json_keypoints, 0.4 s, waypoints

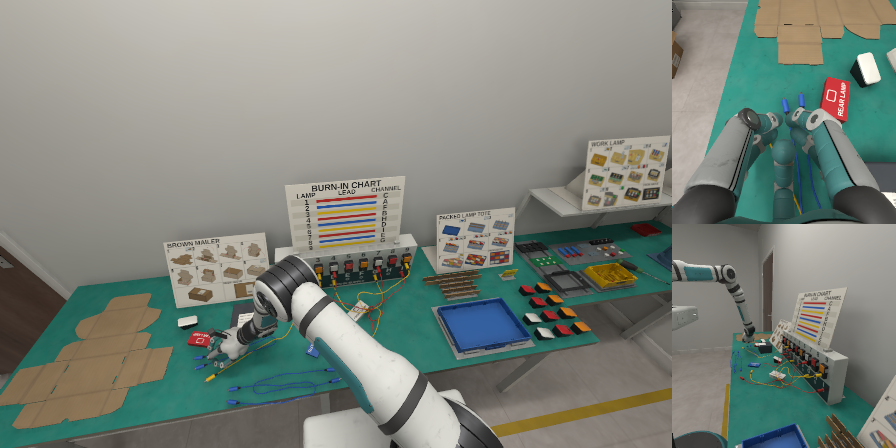R 469 535 87, -2 79 -62, 60 -49 -64, 19, tips 0 -16 147, 16 -5 147, 10 13 146, 12 -17 93, -15 -5 147. Base. Camera 27 177 1009, 76 -12 -64, -16 -99 0
{"arm": {"points": [470.6, 440.6, 160.7, 457.0, 544.6, 99.3, 480.5, 525.4, 74.2], "thumb": [0.0, -16.2, 147.0], "index": [15.7, -5.2, 146.9], "middle": [9.8, 12.7, 146.1], "ring": [12.2, -16.9, 93.1], "little": [-15.2, -5.2, 146.8]}, "base": [0.0, 0.0, 0.000]}

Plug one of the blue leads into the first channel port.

{"arm": {"points": [472.8, 496.1, 112.5, 463.0, 596.4, 44.3, 486.0, 574.5, 20.4], "thumb": [0.0, -16.3, 147.0], "index": [16.3, -4.9, 146.8], "middle": [9.7, 12.6, 146.1], "ring": [12.7, -17.4, 93.4], "little": [-15.3, -5.2, 146.0]}}
